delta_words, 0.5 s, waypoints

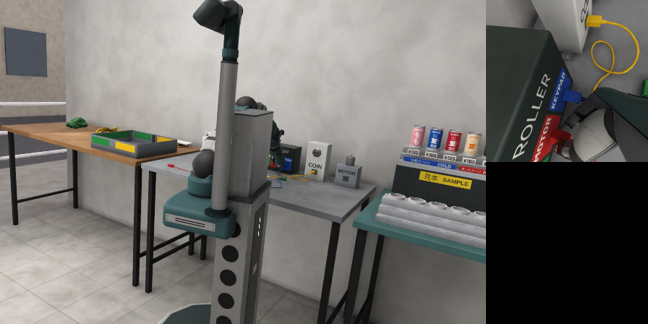R 219 442 1991, -18 56 81, 61 71 -35, 4, tips 12 33 123, 16 60 126, 7 45 63. Base. Camera 1293, 2 22 98, 100 -9 0

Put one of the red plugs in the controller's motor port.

R left 1 near 2 tipaway 0 open 1t501497500i500502500m500500500
